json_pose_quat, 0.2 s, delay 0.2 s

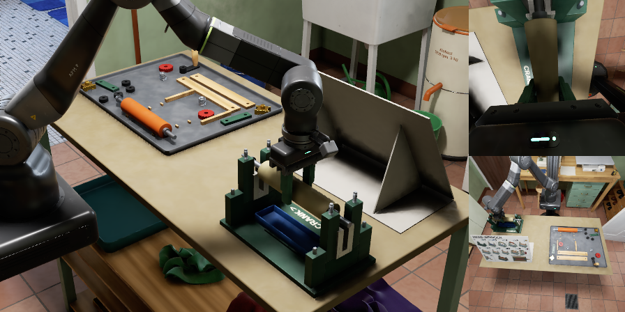R 470 -436 127, 0 0 -100, -100 -2 0, 43. Base. Camera -288 -1275 890, 50 70 -51, 81 -59 -1
{"arm": {"position": [0.470, -0.436, 0.127], "rotation": [0.000, 0.716, -0.699, -0.002], "gripper": 0.043}, "base": [0.000, 0.000, 0.000]}

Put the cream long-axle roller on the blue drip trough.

{"arm": {"position": [0.470, -0.435, 0.097], "gripper": 0.034}}
